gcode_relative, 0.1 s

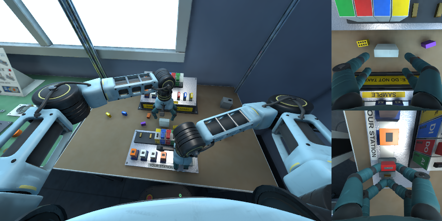R 258 -76 58, 5 -1 -100, 99 -16 5, 21, tips 19 -16 131, 19 22 132, -19 5 127, -19 -5 127. L 475 -25 74, 0 0 -100, 19 98 0, 70, tips 19 44 131, 19 -43 131, -19 -43 131, -19 43 131. Base. Camera 129 -6 550, 62 -4 -78, -7 -100 0

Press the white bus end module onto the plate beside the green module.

T1 G91 G1 X-0.6 Y-0.3 Z-3.0 A0.0 B0.0 C0.0 S6.0
T2 G91 G1 X0.4 Y0.0 Z-6.1 A0.0 B0.0 C0.0 S71.9
